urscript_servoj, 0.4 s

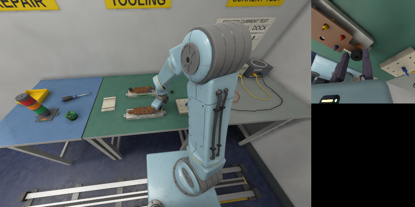R joints -18 18 -3 125 -9 43 130, 431 104 61, 0 0 -100, 80 -60 0, 33. Torso joints 352. Base. Camera 17 177 585, 64 -6 -77, -10 -100 0
servoj([-0.3196, 0.3092, -0.0563, 2.1871, -0.1632, 0.7511, 2.2631])
rq_move(139)
set_torso([0.352])
set_base([0.000, 0.000, 0.0000])

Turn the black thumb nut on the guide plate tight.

servoj([-0.2073, 0.3226, 0.1043, 2.1650, -0.2504, 0.7652, 1.6527])
set_base([0.000, 0.000, -0.0002])
